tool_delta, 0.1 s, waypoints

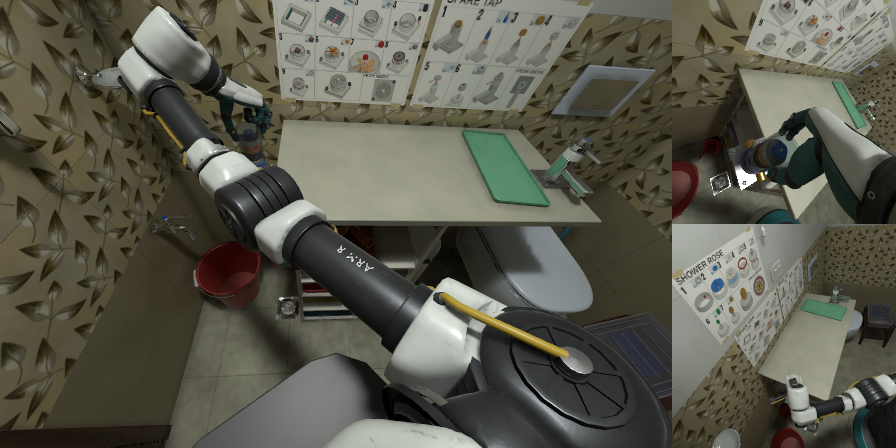R -184 346 546, 0 100 0, 73 0 69, 51, tips 16 13 124, 24 79 125, 6 79 125, -10 42 56, -22 42 51. Base. Head -34 45. Camera 474, 6 78 62, 100 -8 0

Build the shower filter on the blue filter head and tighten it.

R500501499499500496504t500497500i500504500m500503500r500499500l501500501 B500500500 E501500
